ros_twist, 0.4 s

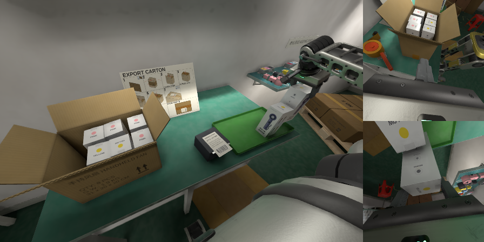R 320 -742 237, -4 -54 -84, 100 -8 0, 73. L 423 396 276, 4 -82 -58, -100 -5 0, 0. Base. Head -26 44. Camera 114 -35 520, 65 -31 -69, -43 -90 0

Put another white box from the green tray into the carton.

right_twist: {linear: {x: 0.000, y: 0.002, z: 0.235}, angular: {x: 0.01, y: -0.01, z: 0.00}}
right_gripper: {position: 0.072}
left_twist: {linear: {x: 0.000, y: 0.000, z: 0.000}, angular: {x: 0.00, y: 0.00, z: 0.00}}
left_gripper: {position: 0.000}
cmd_vel: {linear: {x: 0.000, y: 0.000}, angular: {z: 0.000}}
head: {pan: 0.00, tilt: 0.00}
